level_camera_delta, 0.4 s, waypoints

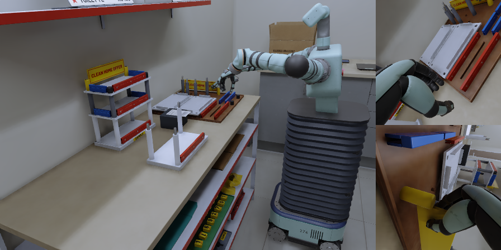R 153 566 1924, -69 64 33, -43 0 -90, 7, tips 13 30 105, 18 49 105, 3 49 105. L 184 432 1412, 0 100 1, 76 0 -65, 31, tips 13 -18 104, 18 -61 105, 3 -62 106. Base. Camera 1507, -2 40 91, 100 5 0

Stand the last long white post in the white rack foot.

R500500500500500500493t500503500i500493500m500497500 L500500500500500500501t500499500i500500500m500500500 B500500500
